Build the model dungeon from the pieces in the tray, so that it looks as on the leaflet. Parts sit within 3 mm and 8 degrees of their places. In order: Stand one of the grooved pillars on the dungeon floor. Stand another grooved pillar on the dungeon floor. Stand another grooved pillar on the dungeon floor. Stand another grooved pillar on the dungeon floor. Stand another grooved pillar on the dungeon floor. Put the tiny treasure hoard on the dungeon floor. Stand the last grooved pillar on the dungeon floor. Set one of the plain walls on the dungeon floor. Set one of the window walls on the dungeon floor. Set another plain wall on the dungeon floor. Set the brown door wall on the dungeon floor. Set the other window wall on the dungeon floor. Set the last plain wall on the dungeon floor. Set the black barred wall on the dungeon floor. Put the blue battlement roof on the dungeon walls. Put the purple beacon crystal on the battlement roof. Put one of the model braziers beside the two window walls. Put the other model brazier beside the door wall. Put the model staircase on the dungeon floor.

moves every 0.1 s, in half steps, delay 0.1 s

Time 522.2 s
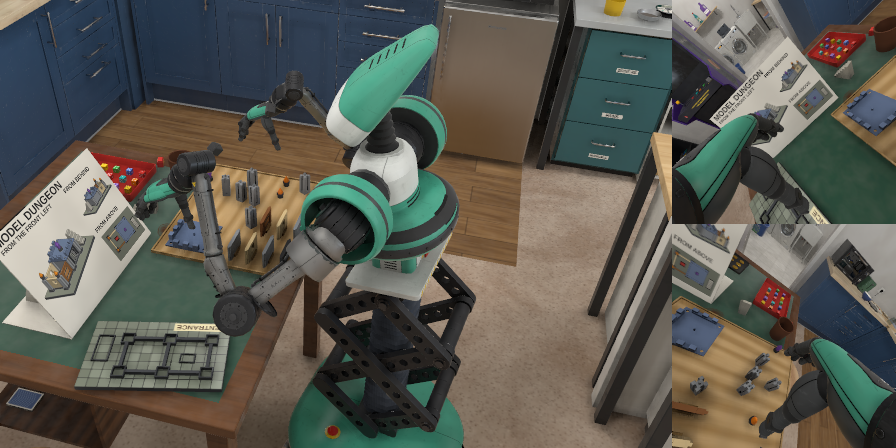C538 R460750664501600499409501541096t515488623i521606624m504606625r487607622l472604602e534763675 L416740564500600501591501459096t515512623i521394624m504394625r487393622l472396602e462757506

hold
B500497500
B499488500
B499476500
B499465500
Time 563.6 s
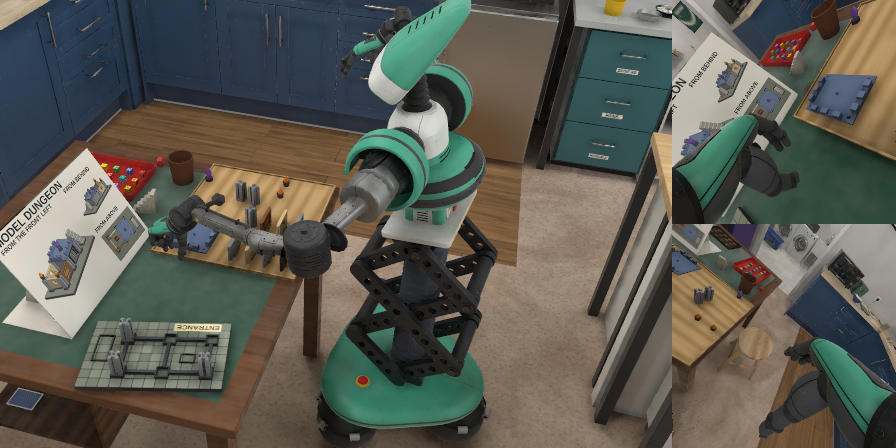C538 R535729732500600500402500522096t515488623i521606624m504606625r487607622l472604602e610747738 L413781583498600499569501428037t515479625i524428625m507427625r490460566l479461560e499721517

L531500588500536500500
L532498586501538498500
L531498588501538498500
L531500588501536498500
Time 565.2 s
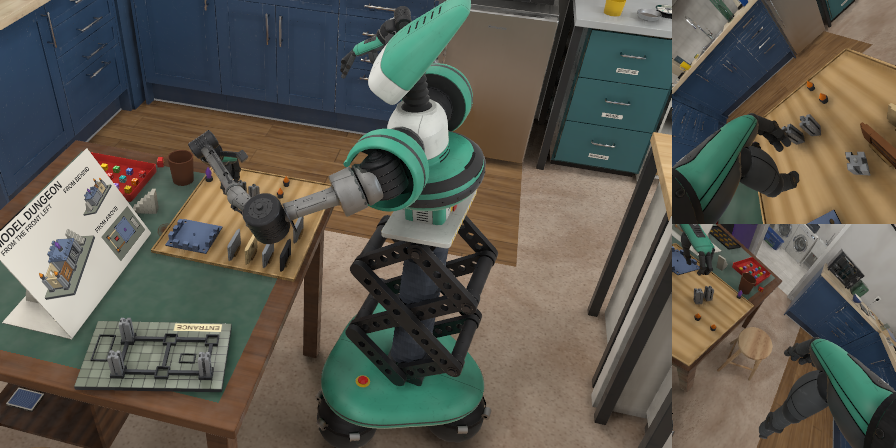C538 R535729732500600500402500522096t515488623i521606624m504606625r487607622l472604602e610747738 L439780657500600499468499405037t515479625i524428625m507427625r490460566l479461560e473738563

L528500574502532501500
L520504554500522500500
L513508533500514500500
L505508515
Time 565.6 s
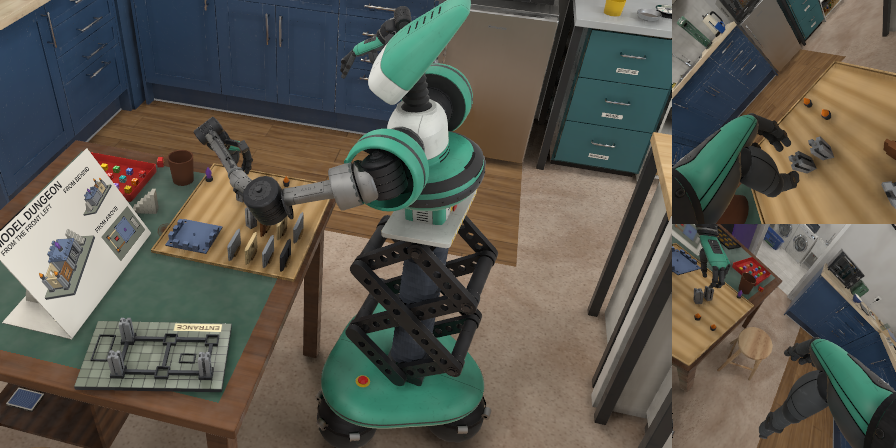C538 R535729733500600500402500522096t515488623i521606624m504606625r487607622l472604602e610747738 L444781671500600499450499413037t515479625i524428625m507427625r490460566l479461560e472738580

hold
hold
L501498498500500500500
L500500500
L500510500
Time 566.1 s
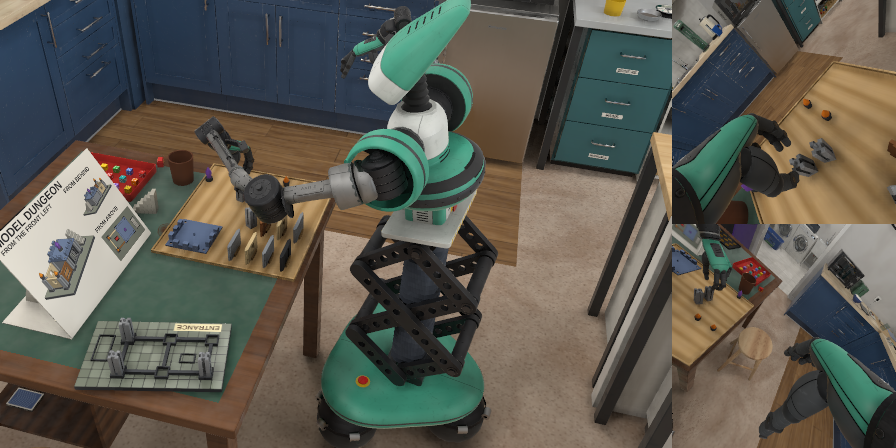C538 R535729732500600500402500522096t515488623i521606624m504606625r487607622l472604602e610747738 L445782672500600500449500414037t515479625i524428625m507427625r490460566l479461560e472738582

L499522497502500501500
L499534497
L499536497t500496500i500502500m500503500
L500534500t500493500i500504500m500505500
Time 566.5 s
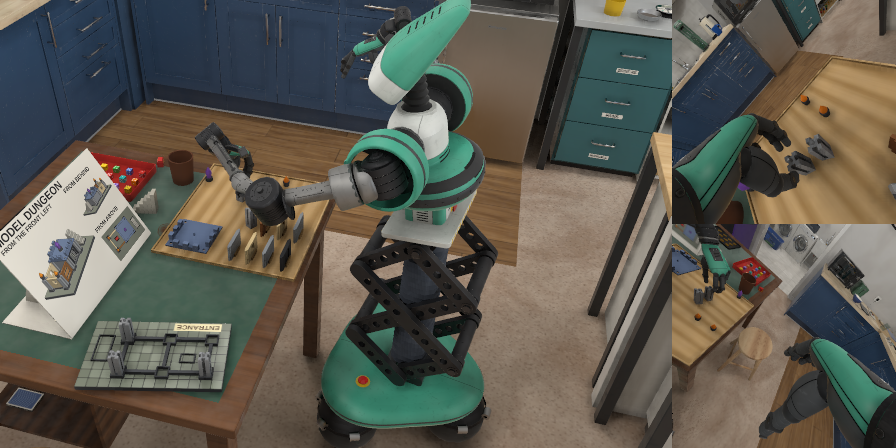C538 R535729732500600500402500522096t515488623i521606624m504606625r487607622l472604602e610747738 L445787672500600500448500414037t515479625i524428625m507427625r490460566l479461560e473740582

L500526500i500504500m500505500
L500514500t500496500i500504500m500505500
Lt500498499i500501500m500501500
Lt500492498i499503500m499503499r500500499l500500499
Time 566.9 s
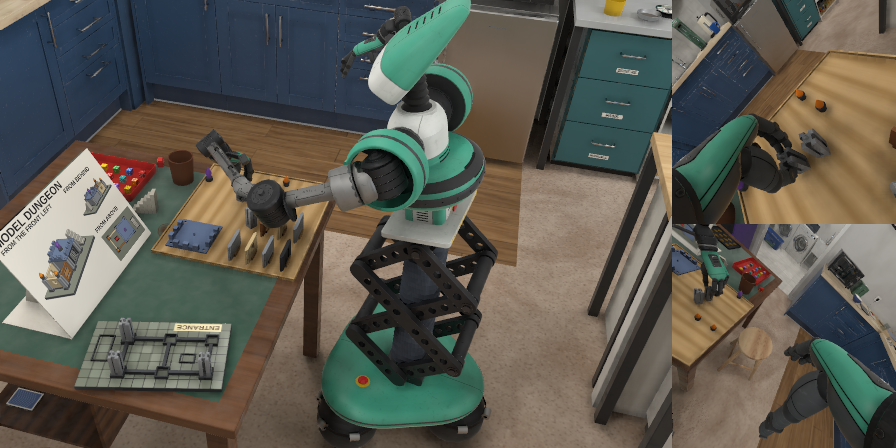C538 R535729732500600500402500522096t515488623i521606624m504606625r487607622l472604602e610747738 L445792672500600500448500414025t515473625i524432625m507433625r490460566l479461560e474742583

Lt500497500i500504500m500504500r499500500l500501500
Lt500497500m500505500
Lt500499500i500501500m500501500
Lt501490497i499502499m500502498r500500498l500499498
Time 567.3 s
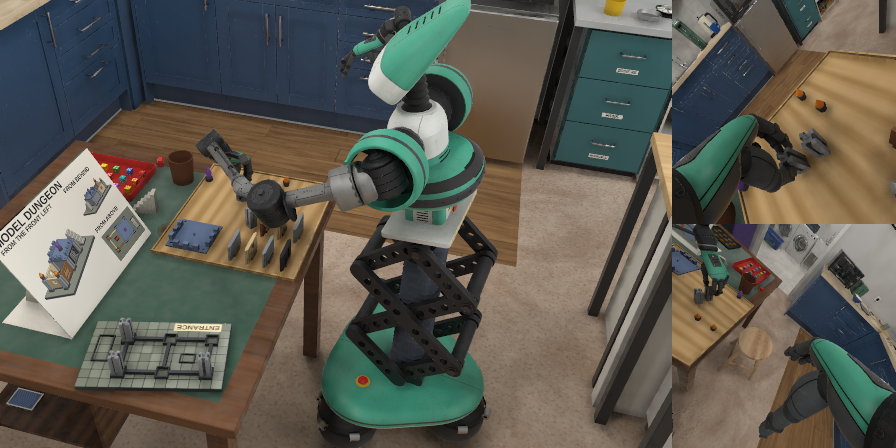C538 R535729732500600500402500522096t515488623i521606624m504606625r487607622l472604602e610747738 L445792672500600500449500414021t515471625i524435625m507435626r490460566l479461560e474742583

Lt502484495i499505498m499505497r500500497l501500497
Lt502484495i499506498m499507497l501500497
Lt501485495i499508498m499509497r500500497l501499497
Lr500500497l501499497
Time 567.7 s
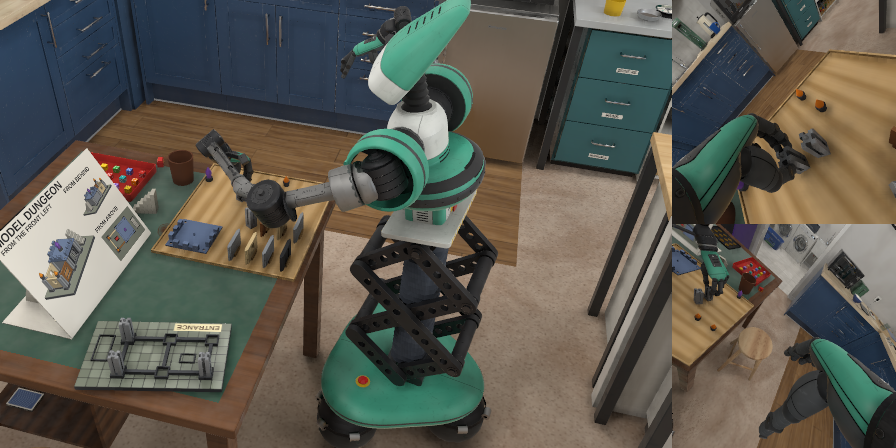C538 R535729732500600500402500522096t515488623i521606624m504606625r487607622l472604602e610747738 L445792672500600500449500414019t516468624i523434625m506434625r490460563l479461557e474742583

Lm500508497
Lr500499497l500500498
hold
L500496500r500499497l500500498
L501482498
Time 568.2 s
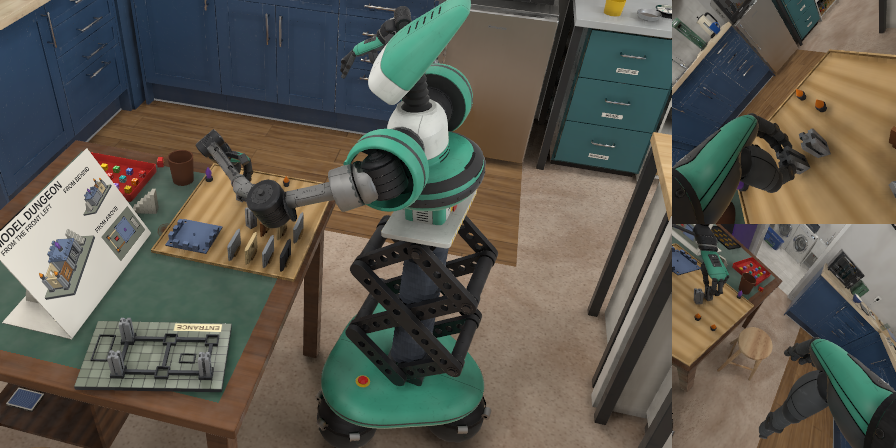C538 R535729732500600500402500522096t515488623i521606624m504606625r487607622l472604602e610747738 L445792672500600500449500414019t515468624i523435625m506435625r490459559l479460553e474742583

L499462491
L495450466500496500500r500499498l500499499
L490448441500494500500e491480437
L483466415500492500500
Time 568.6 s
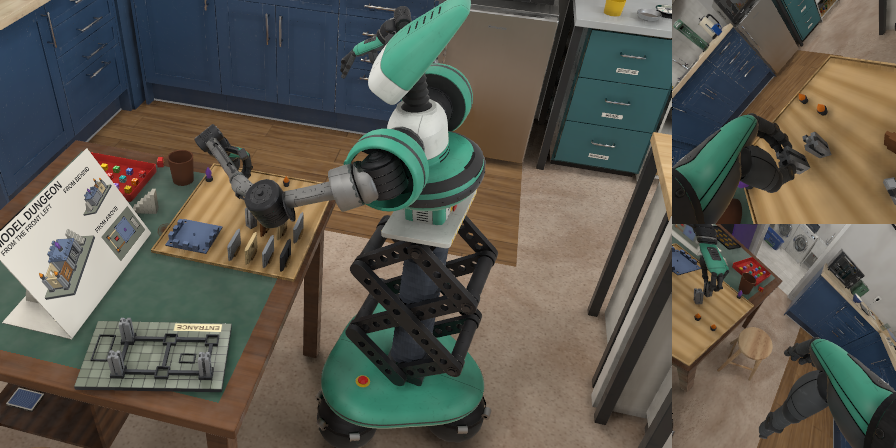C538 R535729733500600499402500522096t515488623i521606624m504606625r487607622l472604602e610747738 L444785669500600500449500414019t515468624i523435625m506435625r490459557l479460552e473741579

L480486399500490500500
L480500392501488498500r500498499l500499499
L480502392501488498500
L480502392498488499500
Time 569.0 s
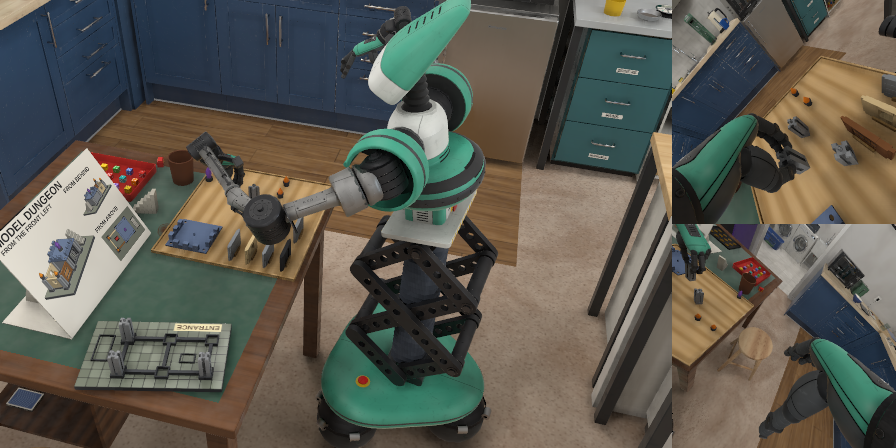C538 R535729732500600499402500522096t515488623i521606624m504606625r487607622l472604602e610747738 L440781649499600501456500410019t515468624i523435625m506435625r490458556l478459551e474739560

L478502392498488499500e525484420
L478500392500490500500e528480423
L480502392501490498500e531480428
L480502392499488497500
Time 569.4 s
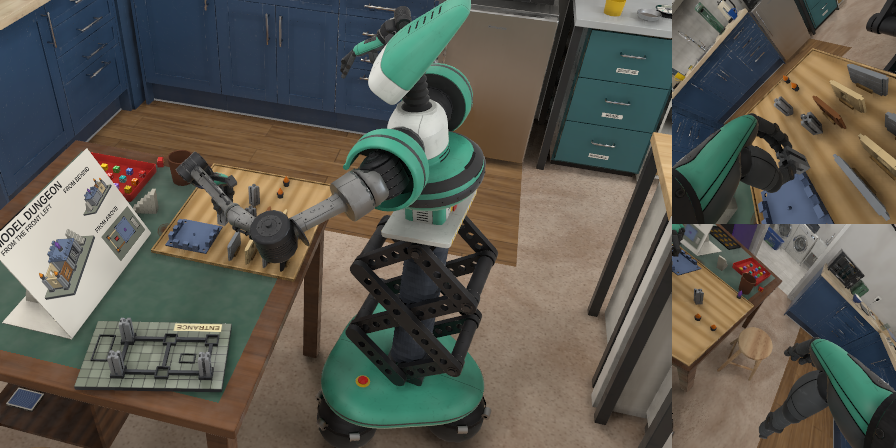C538 R535729732500600500402500522096t515488623i521606624m504606625r487607622l472604602e610747738 L436782626499600501464500407019t515468624i523435625m506435625r490457555l478458550e480737543

L480502392498488499500
L480502392500490500500
L480502392500490500500
L479502394500488500500
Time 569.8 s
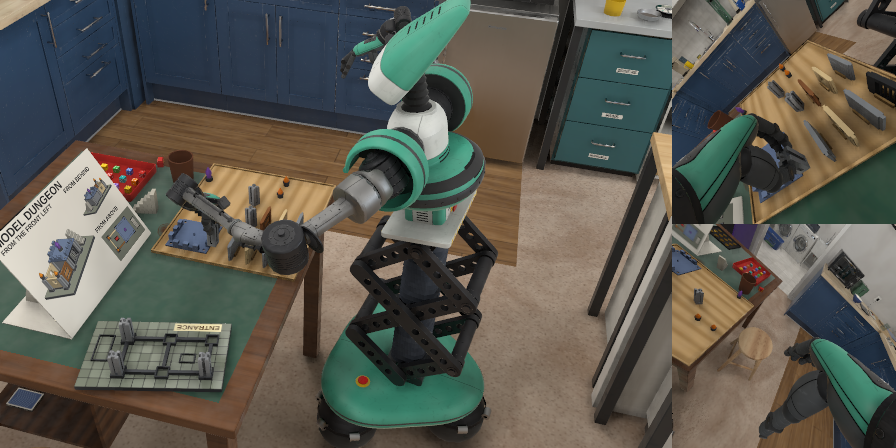C538 R535729732500600500402500522096t515488623i521606624m504606625r487607622l472604602e610747738 L432782603499600501472501404019t515468624i523435625m506435625r490457555l478458550e487732530

L479500394498488499500
L478502392498488499500
L480502392500488500500
L480502392500488500500
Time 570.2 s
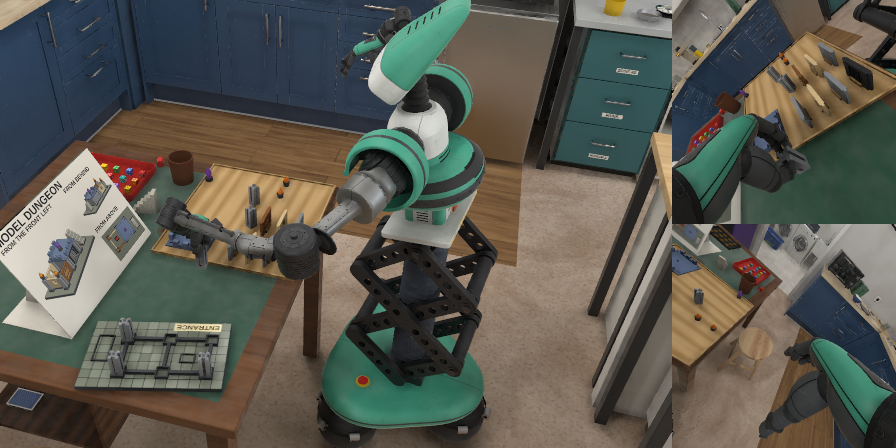C538 R535729732500600500402500522096t515488623i521606624m504606625r487607622l472604602e610747738 L427783581500600500480500402019t515468624i523435625m506435625r490457555l478458550e494727522

L479500394500490500500
L479502394500490500500
L480502392498488499500
L480502392498488499500t500485495
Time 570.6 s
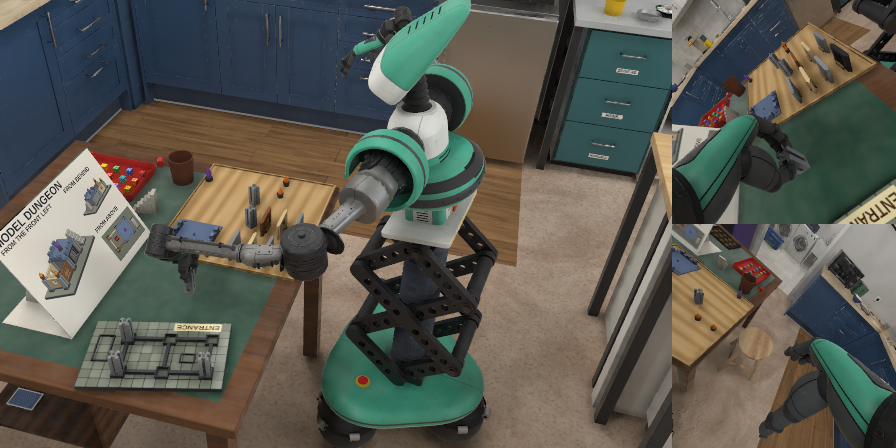C538 R535729732500600500402500522096t515488623i521606624m504606625r487607622l472604602e610747738 L423783558499600501488501401019t515468624i523435625m506435625r490457555l478458550e497724518

L481502395500488500500e489498507
L481502401500490500500
L482502410497492501500
L488512436498494499500
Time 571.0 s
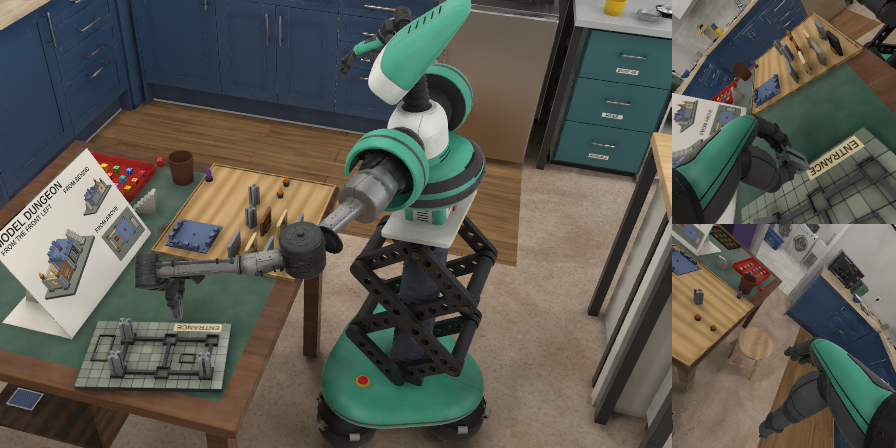C538 R535729732500600500402500522096t515488623i521606624m504606625r487607622l472604602e610747738 L419784535499600501497501400019t515468624i523435625m506435625r490457555l478458550e496724520

L493516461498496499500
L497512484
hold
L500498500
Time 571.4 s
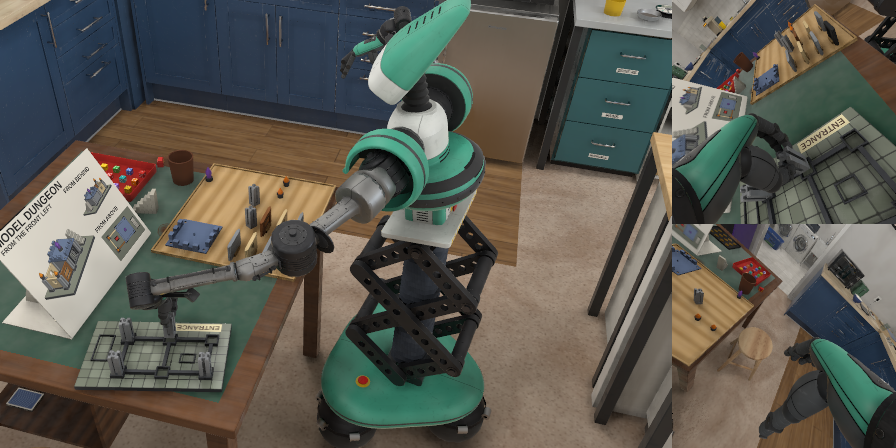C538 R534729732500600500402500522096t515488623i521606624m504606625r487607622l472604602e610747738 L417786525500600500500500400019t515468624i523435625m506435625r490457555l478458550e492727524

hold
L500500500
L497504497501498498500
L496508492503496497500
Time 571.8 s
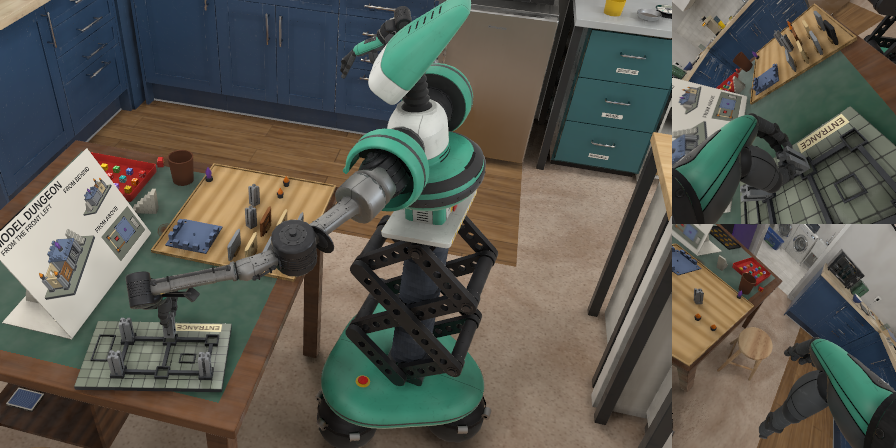C538 R535729732500600500402500522096t515488623i521606624m504606625r487607622l472604602e610747738 L417786525500600500500500400019t515468624i523435625m506435625r490457555l478458550e491727524

L498510495503498497500
L499512497
L500512500
L500510500
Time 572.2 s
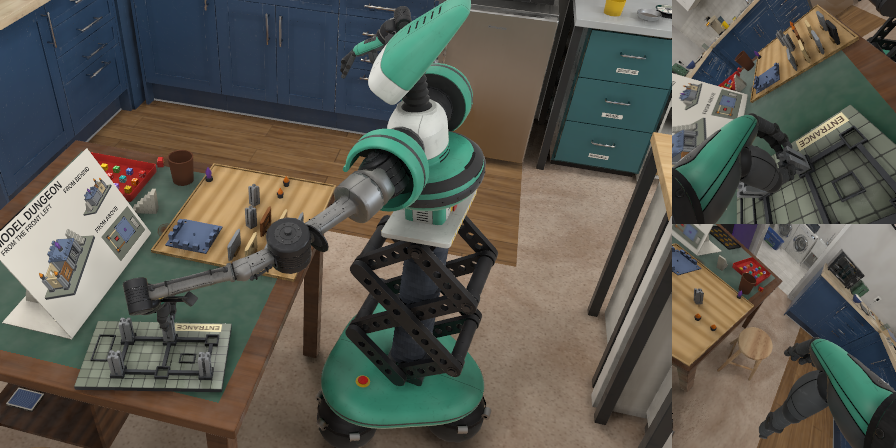C538 R535729732500600500402500522096t515488623i521606624m504606625r487607622l472604602e610747738 L416788524501600502501502400019t515468624i523435625m506435625r490457555l478458550e488728527

L499510502
L500510500
L500506500
hold
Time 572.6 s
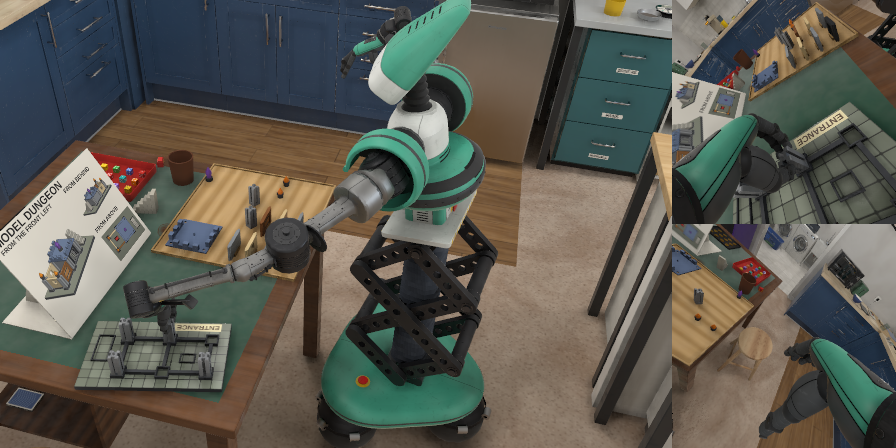C538 R535729732500600500402500522096t515488623i521606624m504606625r487607622l472604602e610747738 L416791524501600502501502400019t515468624i523435625m506435625r490457555l478458550e488729528

hold
Lt501489497i500505499m500506498
Lt500496499i500502499m500502499
Lt500501500i500499500m500499500
Lt500501500m500499500
Lt500502500i500498500m500498500
Lt500502500i500497500m500497500
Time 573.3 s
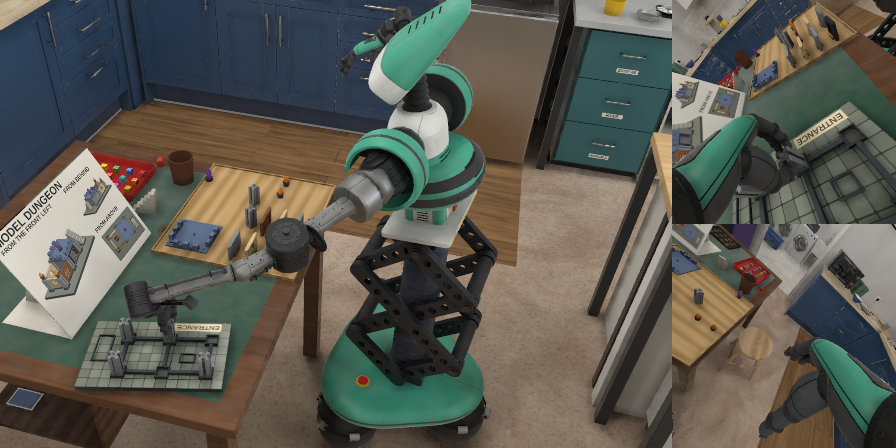C538 R535729732500600500402500522096t515488623i521606624m504606625r487607622l472604602e610747738 L416791524501600501501501400022t515471624i523434625m506433625r490457555l478458550e488729528

Lt500505500i500495500m500495500r500501501l500501501
Lt500506500i500497500m500497500r500501502l501503503
Li500498500m500498500r500502506l500501504
Lr500501504l501502504
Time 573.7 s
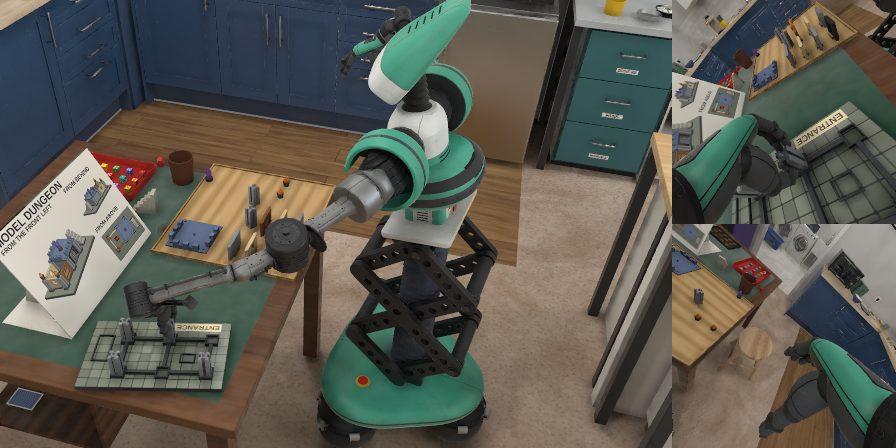C538 R535729732500600500402500522096t515488623i521606624m504606625r487607622l472604602e610747738 L416791524501600501501501400032t515476624i523429625m506429625r490458557l478460552e488729528

L500496500r500502507l501501505
L500480500
L501460503501498498500r500501504l500500503
L506442517500496500500
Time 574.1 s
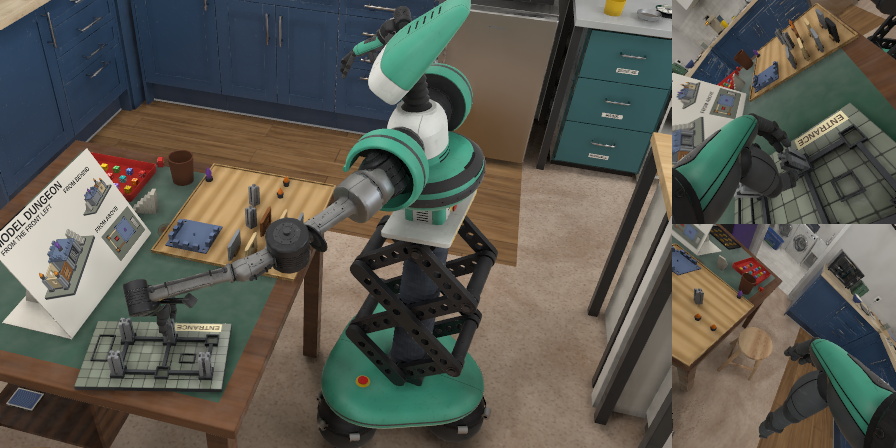C538 R535729732500600500402500522096t515488623i521606624m504606625r487607622l472604602e610747738 L416788524502600501501501400033t515477624i523429625m506429625r490460564l479461558e488729528

L511436540500494500500t500502500i500498500m500498500r500500501l500500501
L519454569500488500500l500500501
L525482594500484500500
L531500607500484500500
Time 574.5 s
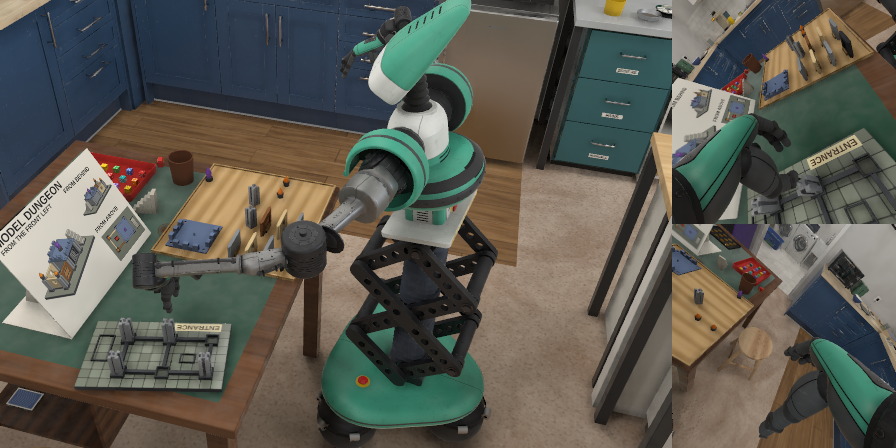C538 R535729732500600500402500522096t515488623i521606624m504606625r487607622l472604602e610747738 L419778535501600501508501400037t514479624i523427625m506427625r490460566l478461559e497723518

L531502612500484500500
L530502609502482501500
L530504609502482501500
L531504607502482501500
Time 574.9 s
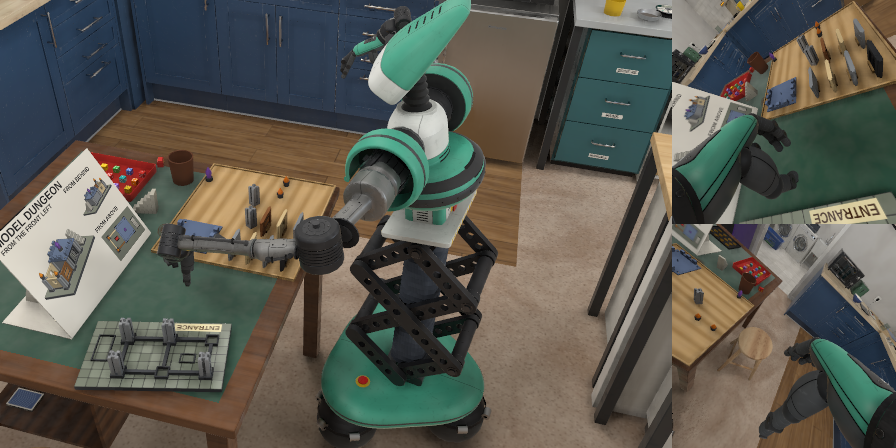C538 R535729732500600500402500522096t515488623i521606624m504606625r487607622l472604602e610747738 L425778558501600500520500402037t514479624i524427625m506427625r490460566l478461559e505715512

L529502607500482500500
L528502609500482500500
L528504609500482500500
L529504607500482500500
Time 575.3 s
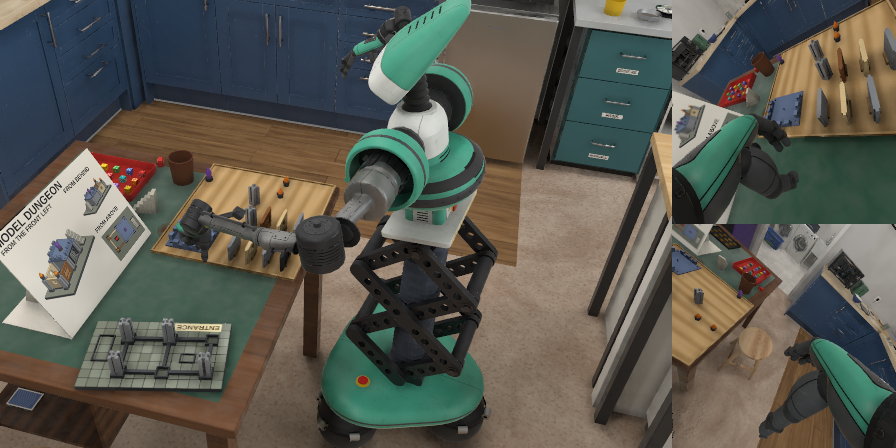C538 R535729732500600500402500522096t515488623i521606624m504606625r487607622l472604602e610747738 L432779581501600500533500405037t514479624i524427625m506427625r490460566l478461559e505714512

L529502607502484501500
L529500607502484501500e470536523
L529502607499482502500
L526502608499482502500
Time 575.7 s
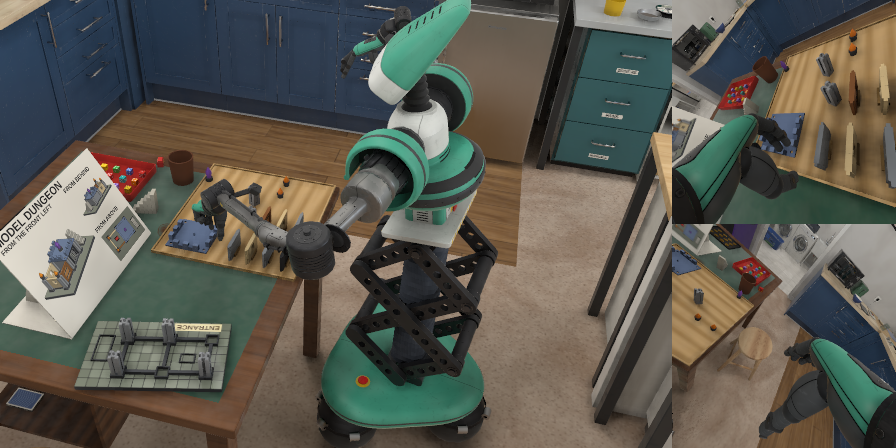C538 R535729732500600500402500522096t515488623i521606624m504606625r487607622l472604602e610747738 L438779604501600501544500410037t514479624i524427625m506427625r490460566l478461559e500721515

L529504607500482500500
L529502607500482500500
L529502607499482502500
L529502607499482502500
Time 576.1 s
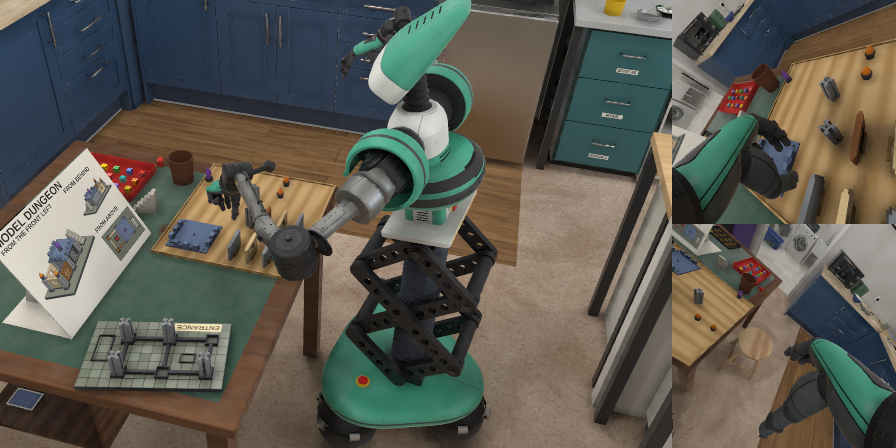C538 R535729732500600500402500522096t515488623i521606624m504606625r487607622l472604602e610747738 L444780626501600500555500416037t514479624i523427625m506427625r490460566l478461559e491732526

L529500607499482502500e457544587
L529502607499482502500e461538594
L529502607499484502500e467536601
L529502600500484500500e473534601
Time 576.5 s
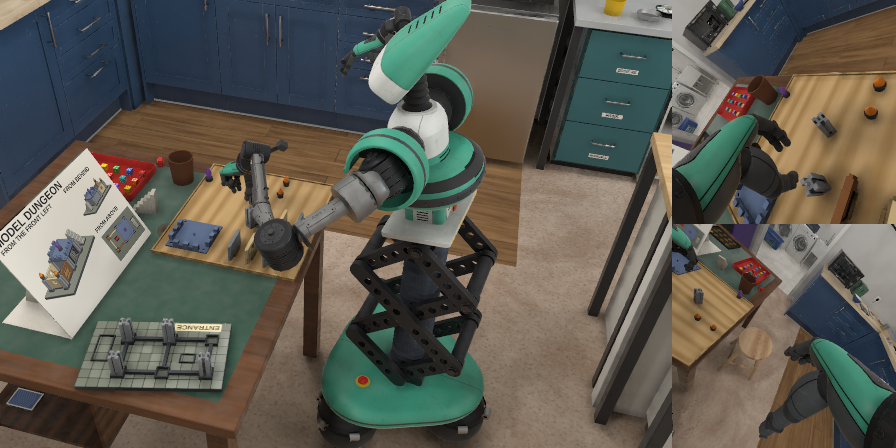C538 R535729732500600500402500522096t515488623i521606624m504606625r487607622l472604602e610746738 L450780649501600500565500424037t514479624i524427625m506427625r490460566l478461559e482742544

L526502591500486500500e482526594
L518508566501490503500e491518569
L513510541501494503500
L506508517500496500500
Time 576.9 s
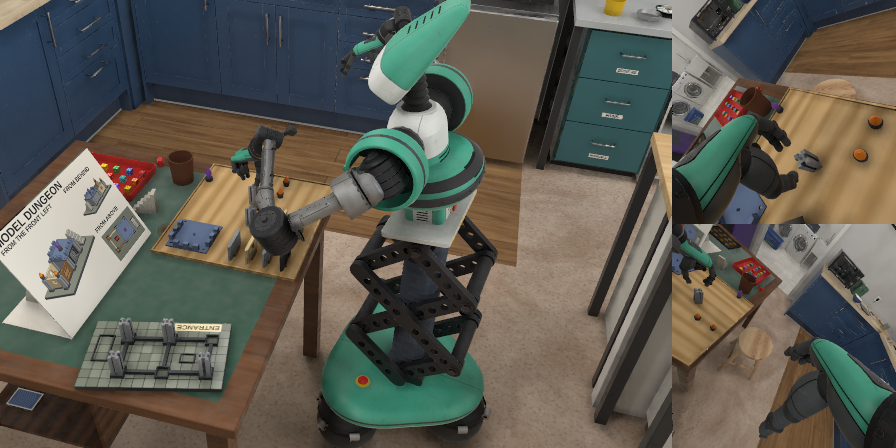C538 R535729733500600500402500522096t515488623i521606624m504606625r487607622l472604602e610746738 L454781666500600500572500430037t514479624i524427625m506427625r490460566l478461559e478748563

hold
hold
hold
L501512498502502501500
L503524499502504501500
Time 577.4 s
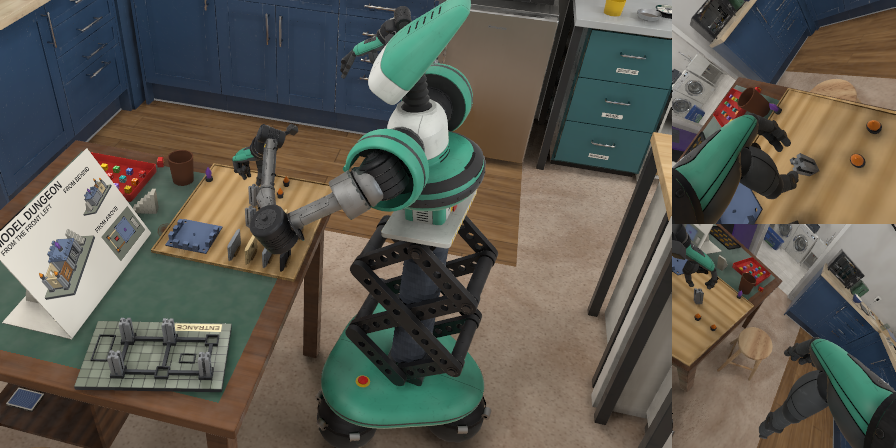C538 R535729732500600500402500522096t515488623i521606624m504606625r487607622l472604602e610747738 L455782667500600500572500431037t514479624i524427625m506427625r490460566l478461559e477749566

L502534501
L502536501t501498500i500502500m500502500
L500532500t501496500i500504500m500504500
L500526500m500504500
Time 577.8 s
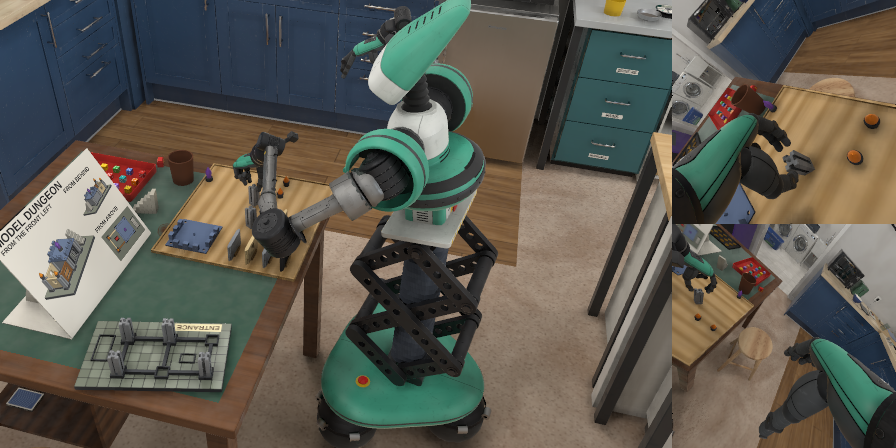C538 R535729732500600500402500522096t515488623i521606624m504606625r487607622l472604602e610747738 L455788667500600501571500430037t515479624i523427625m506427625r490460566l478461559e479751565

Lt500497500i500504500m500504500
L501504498t500497500i500504500m500504500
L500500500501500503500
L500500500t500497500i500504500m500504500
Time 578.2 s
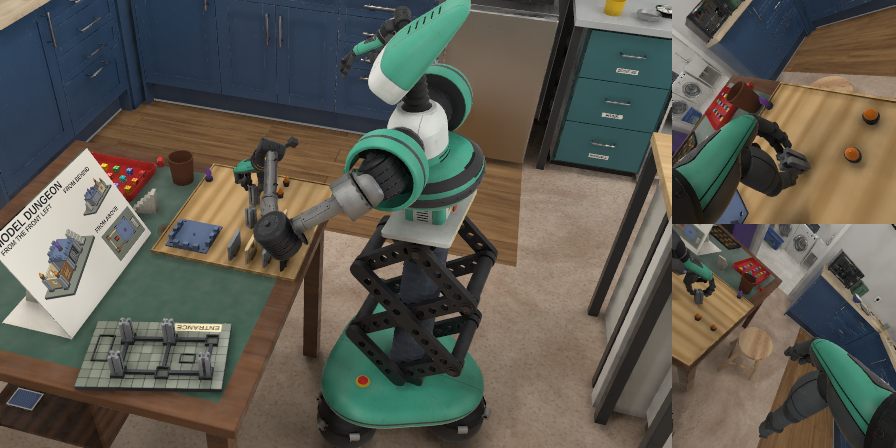C538 R535729732500600500402500522096t515488623i521606624m504606625r487607622l472604602e610747738 L455792667500600501571500430027t515475624i523433625m506432625r490460566l478461559e480753564

Li500504500m500504500
Lt500497500i500504500m500504500
Lt500502500i500504500m500500501
Lt500497499i500501499m500501499
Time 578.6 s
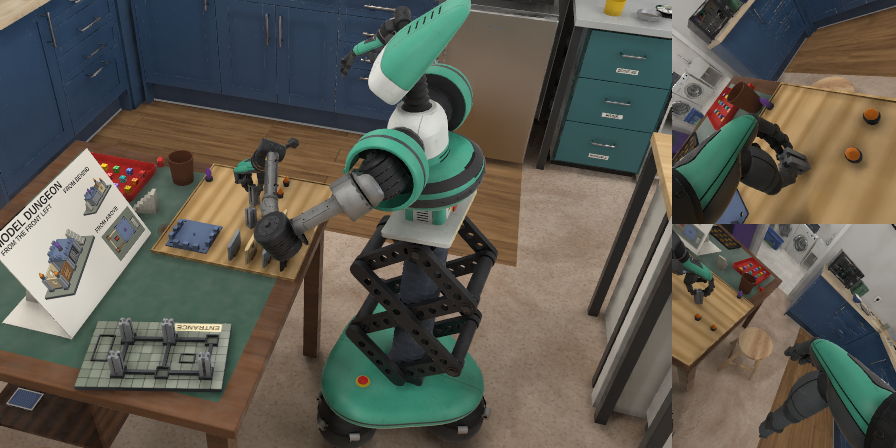C538 R535729732500600500402500522096t515488623i521606624m504606625r487607622l472604602e610747738 L455792667499600501571501430022t515473624i524437625m506436625r490460566l478461559e480753564

Lt501490498i499503499m500504498r500499498l501499498
Lt501482496i499505498m500507497r500500497
Li499507498l501499497
Li499509498m499509497r500500497
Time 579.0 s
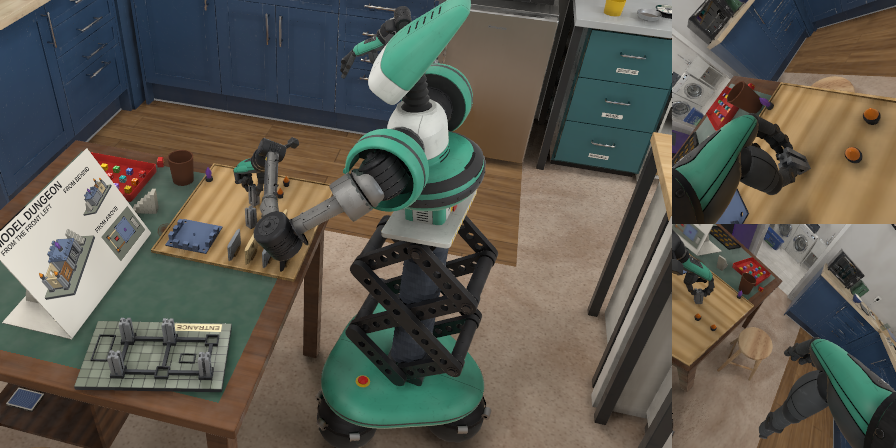C538 R535729732500600500402500522096t515488623i521606624m504606625r487607622l472604602e610747738 L455792667499600501571501430020t516471624i523437625m506437625r490459564l479460558e480753564

Lr500500497l500500498
Ll500500498
Lt501484495r499500497l500500498
hold
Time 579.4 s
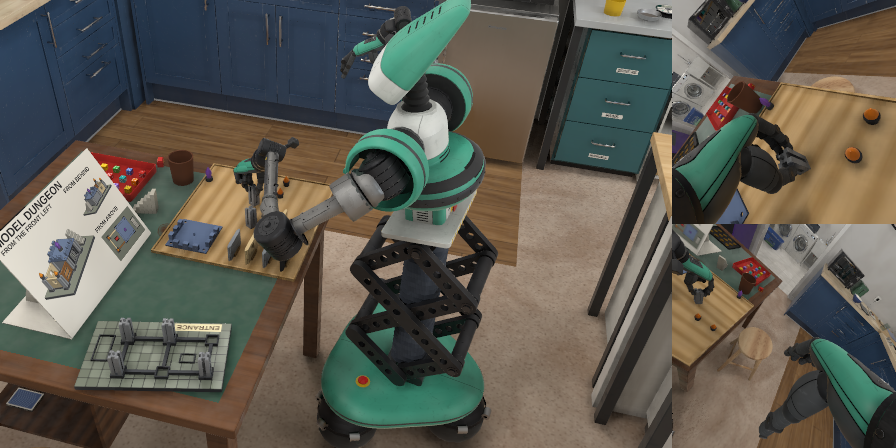C538 R535729732500600500402500522096t515488623i521606624m504606625r487607622l472604602e610747738 L455792667499600501571501430019t515471624i523438625m506437625r491460561l479460555e480753564

L501488498m500508497r500499497l500499498
L501470498
L498446493500502500500
L498422482500504500500i499508497r500499498l500499498
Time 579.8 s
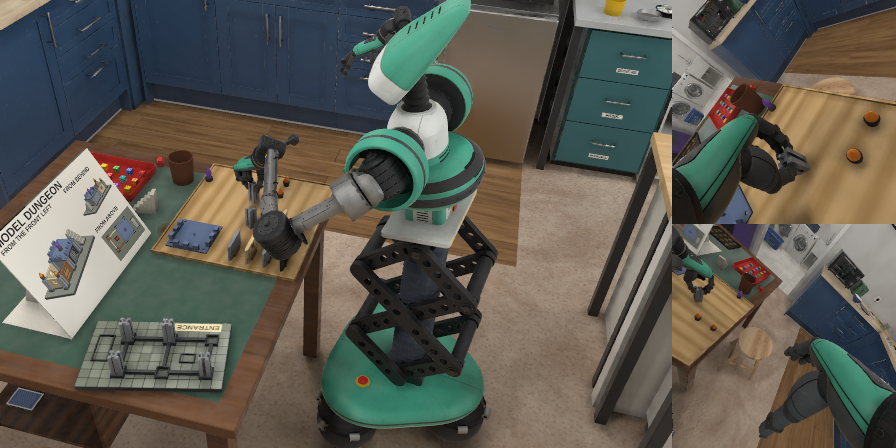C538 R535729732500600500402500522096t515488623i521606624m504606625r487607622l472604602e610747738 L455788667499600501571501430019t515471624i523438626m506437625r490459558l479459553e480752564

L498414461498506499500e487460467
L494420436498510499500e492456442
L491440414501514498500r499498499e506460415
L491468397501516498500e524466396
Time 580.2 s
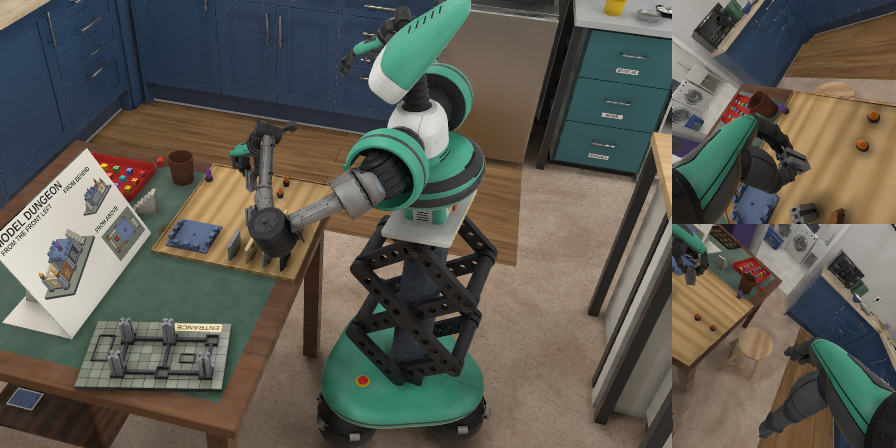C538 R535729732500600499402500522096t515488623i521606624m504606625r487607622l472604602e610747738 L454771657499600501567501426019t515471624i524438625m506437625r490458556l478458551e477744557

L490490390498518499500e539462389
L489506387498518499500
L490512388499518497500
L490514388499518497500
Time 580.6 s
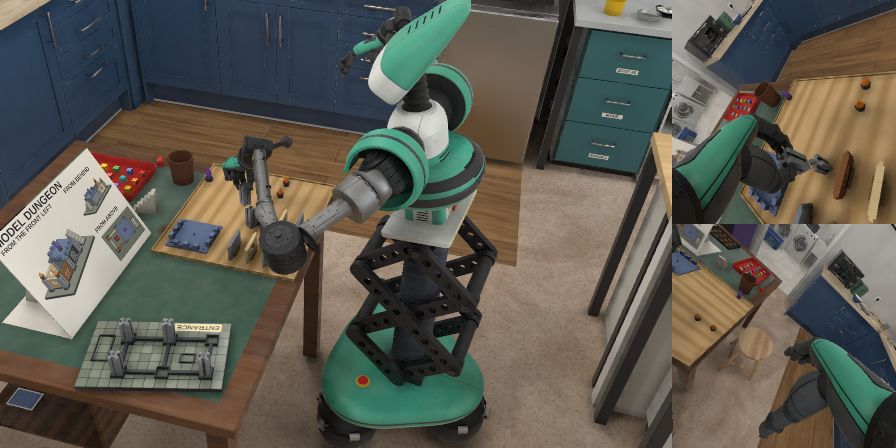C538 R535729732500600500402500522096t515488623i521606624m504606625r487607622l472604602e610747738 L452770634499600501557501418019t515471624i524438625m506437625r490457555l478458551e485736535

L488512389500518500500
L488514389500518500500
L490514390501518498500
L490512390499516497500
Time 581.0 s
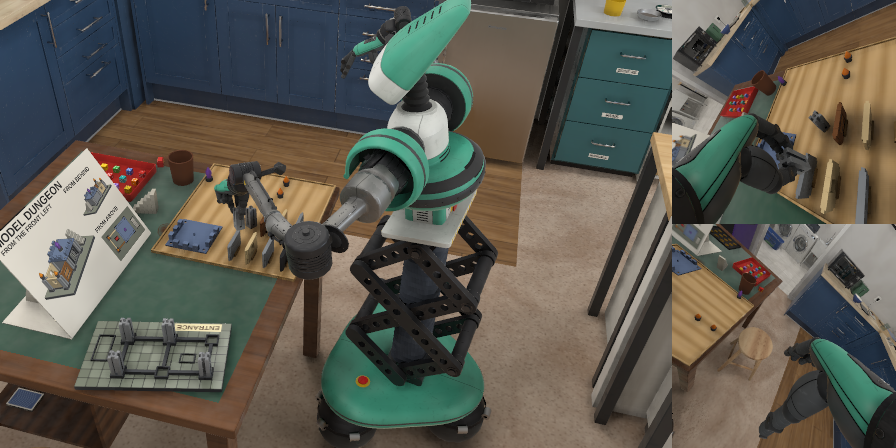C538 R535729732500600499402500522096t515488623i521606624m504606625r487607622l472604602e610747738 L450773611499600501546501411019t515471624i524438625m506437625r490457555l478458551e499722516

L490512390498516499500
L489514391500518500500
L489514391501518498500
L490512390501518498500e536476490
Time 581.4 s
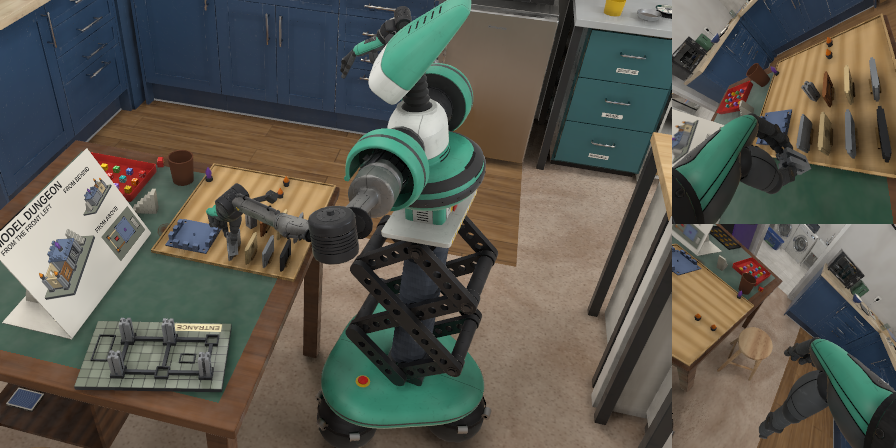C538 R535729732500600500402500522096t515488623i521606624m504606625r487607622l472604602e610747738 L447776587499600500535501406019t515471624i524438625m506437625r490457555l478458551e512705509

L490512390500520500500
L489514391500520500500
L490514390498518499500
L490514390498518499500
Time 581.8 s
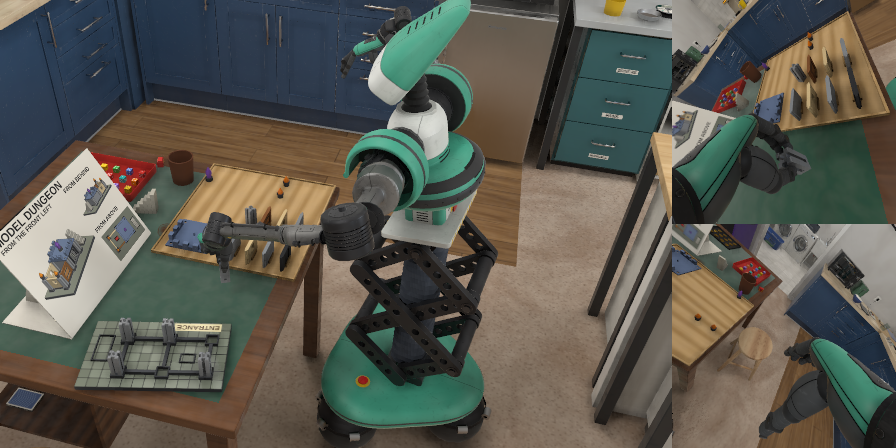C538 R535729732500600500402500522096t515488623i521606624m504606625r487607622l472604602e610747738 L445779564500600500522500402019t515471624i524438625m506437625r490457555l478458551e518701507

L490514390498518499500
L489514391500518500500
L490514394500518500500
L492512401498516499500
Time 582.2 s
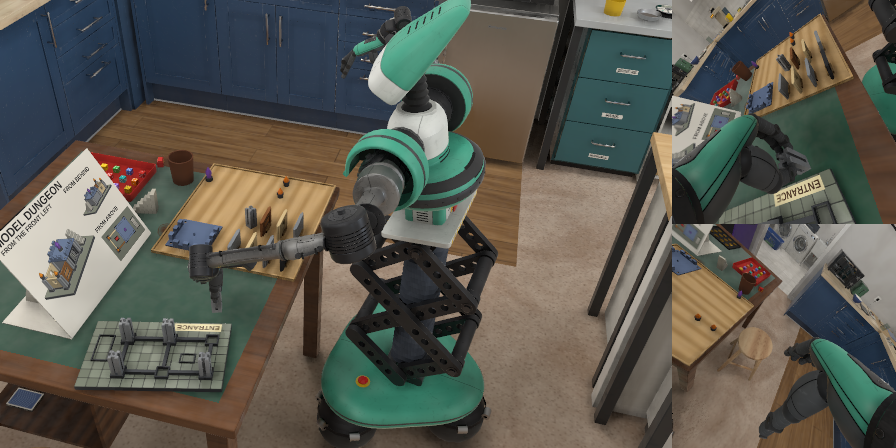C538 R535729732500600500402500522096t515488623i521606624m504606625r487607622l472604602e610747738 L443782540500600500510500400019t515471624i524438625m506437625r490457555l478458551e519702507

L491514420498512499500
L494518447498510499500
R500500500 L498516471
L500508489
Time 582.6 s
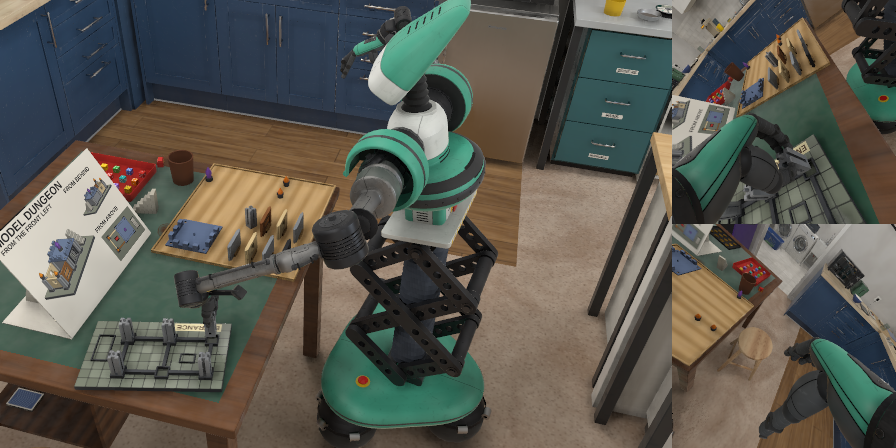C538 R535729732500600500402500522096t515488623i521606624m504606625r487607622l472604602e610747738 L441785525500600500501500400019t515471624i524438625m506437625r490457555l478458551e515706508

L501502498
hold
hold
L501506503500498500500
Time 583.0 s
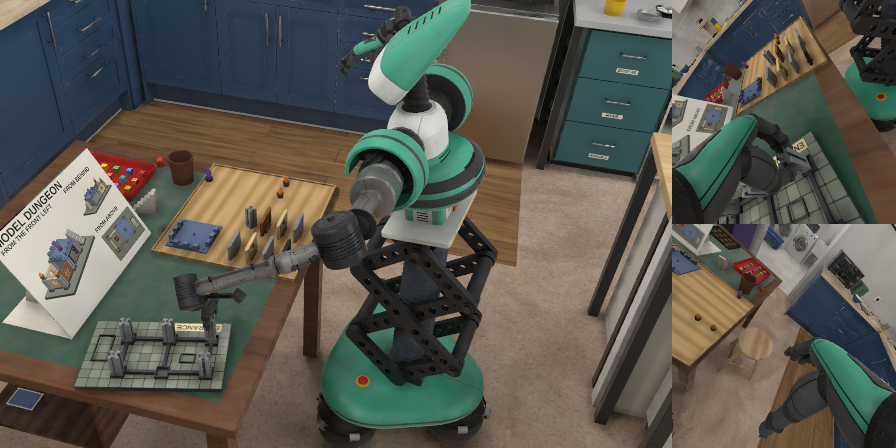C538 R535729732500600500402500522096t515488623i521606624m504606625r487607622l472604602e610747738 L442786525500600500501500400019t515471624i524438625m506437625r490457555l478458551e514707508

L501514503
L501516503500498500500
L500512500
L500510500
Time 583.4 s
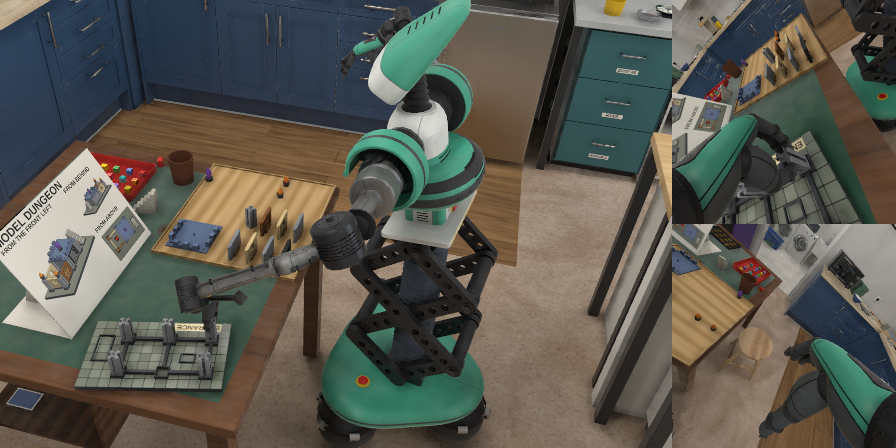C538 R535729732500600500402500522096t515488623i521606624m504606625r487607622l472604602e610747738 L442789525500600500502500400019t515471624i524438625m506437625r490457555l478458551e514707508

L500510500
L500510500
L500508500
hold
